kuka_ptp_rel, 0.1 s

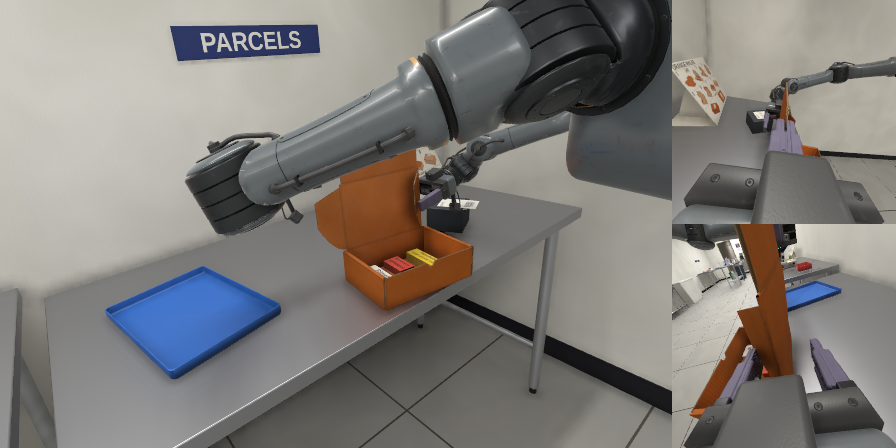R joints 69 16 -94 48 -29 60 44, 582 43 155, -20 95 -24, 98 19 -4, 71. L joints 50 57 -55 76 -40 63 44, 563 246 286, 12 -99 0, -99 -12 4, 2. Torso joints 448. Base. Camera -260 565 490, 88 -32 -36, -37 -92 -9

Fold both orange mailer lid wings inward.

R: PTP_REL {A1 -0.03, A2 0.28, A3 0.03, A4 0.51, A5 -0.10, A6 -0.40, A7 -0.05}
R: GRIP(31.4)
L: PTP_REL {A1 -0.13, A2 0.16, A3 -0.12, A4 0.35, A5 0.58, A6 -0.03, A7 -1.07}
L: GRIP(0.0)
